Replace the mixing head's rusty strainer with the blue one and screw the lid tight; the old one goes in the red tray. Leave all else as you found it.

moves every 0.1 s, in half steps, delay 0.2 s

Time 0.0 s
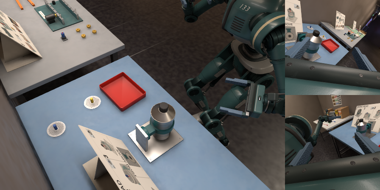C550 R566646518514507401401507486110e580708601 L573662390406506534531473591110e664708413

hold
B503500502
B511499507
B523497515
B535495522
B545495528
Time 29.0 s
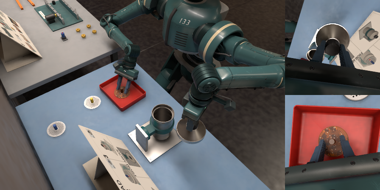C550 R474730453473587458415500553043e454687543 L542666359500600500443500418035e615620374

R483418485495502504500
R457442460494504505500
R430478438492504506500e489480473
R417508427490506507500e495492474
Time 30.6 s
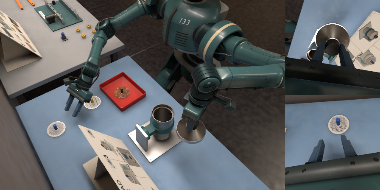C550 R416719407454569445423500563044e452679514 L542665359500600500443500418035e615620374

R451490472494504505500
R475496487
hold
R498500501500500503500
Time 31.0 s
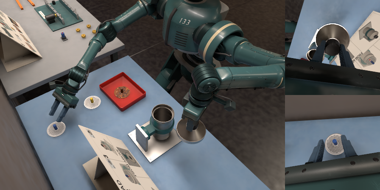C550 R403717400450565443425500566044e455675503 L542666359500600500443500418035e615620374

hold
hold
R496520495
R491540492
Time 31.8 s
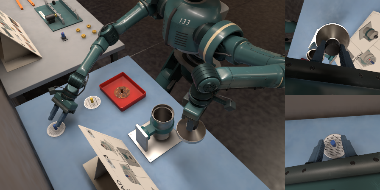C550 R401725398450564442425499566044e458676498 L542666359500600500443500418035e615620374

R499522498
hold
hold
R500500500500500500460
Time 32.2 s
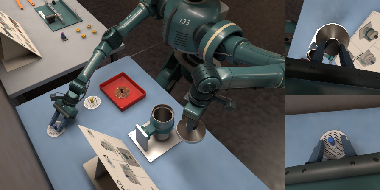C550 R401732397449564442425499566044e463678493 L542666359500600500443500418035e615620374

R500500500500500500460
R500500500500500500460
hold
hold
hold
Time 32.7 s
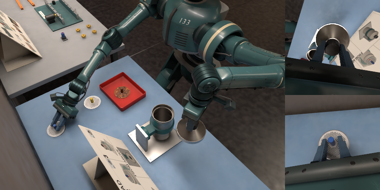C550 R401732397449564442425499566023e463678493 L542666359500600500443500418035e615620374

R500498500
R500486500
R500472500
R500456500
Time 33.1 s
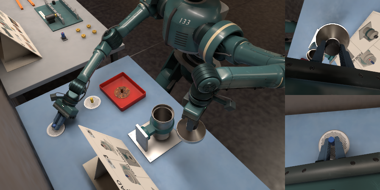C550 R401732397450564443425499566013e463678493 L542666359500600500443500418035e615620374

R500448500
R500454500
R500468500
R500484500
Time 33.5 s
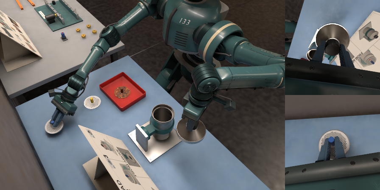C550 R400724397449564442425499566013e460676496 L542666359500600500443500418035e615620374

hold
hold
R520492503500492500500
R542484506500484500500
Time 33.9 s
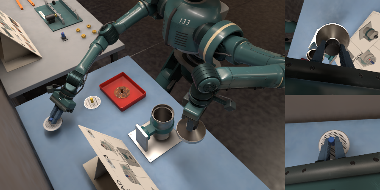C550 R400720397449564443425499566013e458674497 L542666359500600500443500418035e615620374

R570474512500476500500
R592466513499470498500
R605462513500468497500
R610462509502468499500
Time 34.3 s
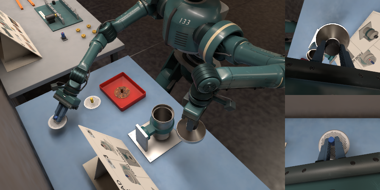C550 R408717398455564438418499558013e455676505 L542666359500600500443500418035e615620374

R612464508500470500500
R613464507500472500500e488490524
R610464506502474499500
R609462505502474499500
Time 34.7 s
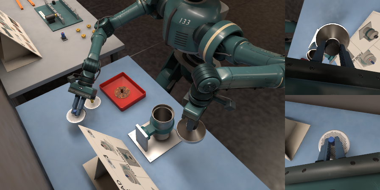C550 R431708400470564429408500538013e451676515 L542666359500600500443500418035e615620374

R610462502500476500500
R612462502500478500500
R612462502502478499500
R610464502502478499500
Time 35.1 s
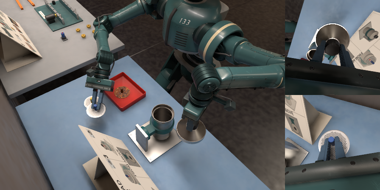C550 R454701402483564425402500521013e450674517 L542666359500600500443500418035e615620374

R610464502500480500500e504486472
R608466500500480500500e506486465
R608466500500480500500e510486460
R608466500500482497500
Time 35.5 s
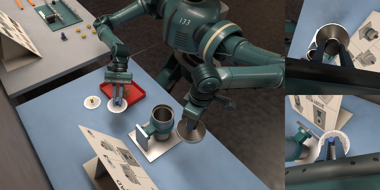C550 R477693402495564424400500506013e450673512 L542666359500600500443500418035e615620374

R606466500500484500500
R600468499500484500500
R577476499500488500500
R554482499500490500500
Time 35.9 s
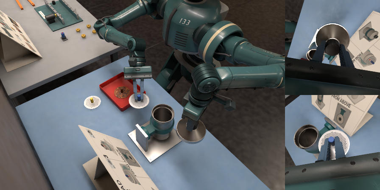C550 R500685402505564424400500493013e453670503 L542665359500600500443500418035e615620374

R526490501
R508496501
hold
hold
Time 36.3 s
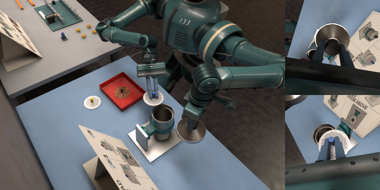C550 R512681402510564424401500486013e456668496 L542666359500600500443500418035e615620374

R511502484
R523504467
R538508448
R544512442
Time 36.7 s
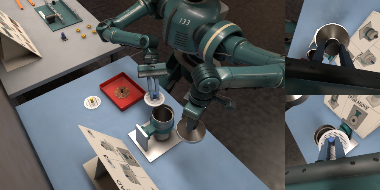C550 R514681400511564424401500486013e457668495 L542665359500600500443500418035e615620374

R534528456
R517544477
R505544494
R500534500
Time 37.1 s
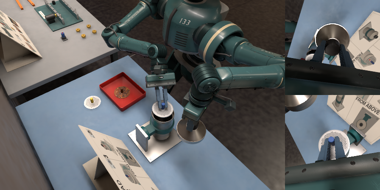C550 R521686390511565425401500486013e465669485 L542666359500600500443500418035e615620374

R498526501
R498524501
R500516500
hold
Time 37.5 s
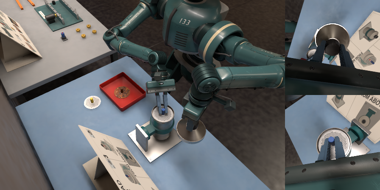C550 R521693390511564424401500486013e466673486 L542666359500600500443500418035e615620374

hold
R500506500502500499517
hold
hold
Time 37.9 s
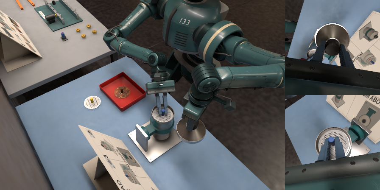C550 R521694390511564424401500486013e466674487 L542666359500600500443500418035e615620374

hold
R501500502
R501482502e496482495
R500460500 L497498502
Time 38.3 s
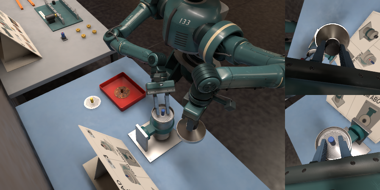C550 R521694390511564424401500486030e466674487 L542666359500600500443500418035e615620374

R498428501 L489498516500498500500
R494412509500502500540 L480498533
R474422535500504500540 L466500554500496500500
R454450562501506502540 L453502571500496500500
